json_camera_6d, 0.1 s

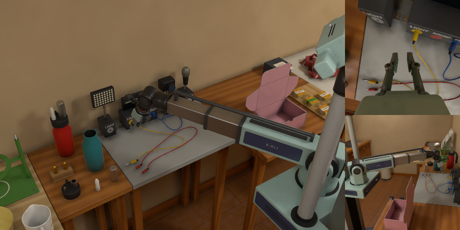R -173 49 1835, -31 56 77, 65 -47 60, 23. Base. Camera 1248, 0 -79 -61
{"arm": {"position": [-0.173, 0.049, 1.835], "rotation": [-0.698, -0.684, 0.212, 0.646, -0.473, 0.600], "gripper": 0.023}, "base": [0.000, 0.000, 0.000]}

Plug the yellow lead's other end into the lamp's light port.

{"arm": {"position": [-0.171, 0.081, 1.802], "rotation": [-0.862, -0.506, -0.017, 0.328, -0.584, 0.742], "gripper": 0.023}, "base": [0.000, 0.000, 0.000]}
